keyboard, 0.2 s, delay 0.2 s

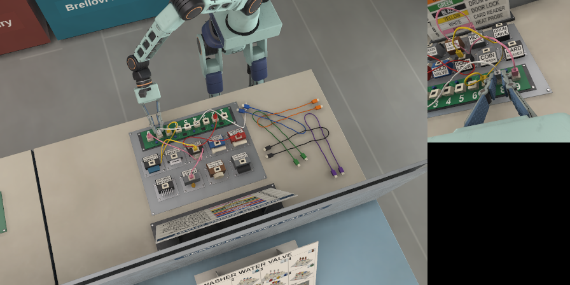R -186 1486 652, 25 62 -74, -94 -1 -33, 15. Base. Camera 1550, 3 93 37, 100 -3 0

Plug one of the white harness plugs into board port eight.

> f3 w1 x15
